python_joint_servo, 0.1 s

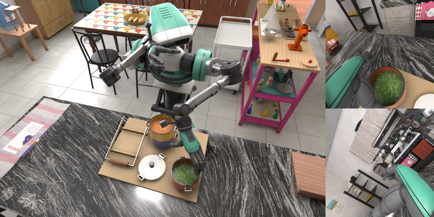R joints 97 14 -45 118 28 -73 144, 438 128 478, 25 96 12, 97 -25 2, 96, tips 15 -12 123, 21 106 124, 4 106 125, -13 107 122, -28 104 102. L joints -44 143 54 81 -100 72 -76, 675 270 145, 24 -15 -96, -55 -84 -1, 96, tips 15 36 106, 21 -130 107, 4 -130 108, -12 -131 104, -30 -123 86. Torso joints 202. Base. Camera 1111 368 922, -64 -27 -72, -36 93 -3
right.servo_j([1.698, 0.247, -0.792, 2.060, 0.491, -1.266, 2.511])
right.gripper.move(0.096)
right.move_thumb(0.015, -0.012, 0.123)
right.move_index(0.021, 0.106, 0.124)
right.move_middle(0.004, 0.106, 0.125)
right.move_ring(-0.013, 0.107, 0.122)
right.move_little(-0.028, 0.104, 0.102)
left.servo_j([-0.765, 2.495, 0.949, 1.413, -1.747, 1.263, -1.324])
left.gripper.move(0.096)
left.move_thumb(0.015, 0.036, 0.106)
left.move_index(0.021, -0.130, 0.107)
left.move_middle(0.004, -0.130, 0.108)
left.move_ring(-0.012, -0.131, 0.104)
left.move_little(-0.030, -0.123, 0.086)
torso.move(0.202)
base.move(0.000, 0.000, 0.000)

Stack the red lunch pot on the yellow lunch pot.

right.servo_j([1.696, 0.248, -0.794, 2.061, 0.489, -1.265, 2.512])
left.servo_j([-0.837, 2.560, 0.976, 1.297, -1.763, 1.349, -1.222])
left.move_middle(0.004, -0.131, 0.109)
left.move_little(-0.030, -0.124, 0.084)
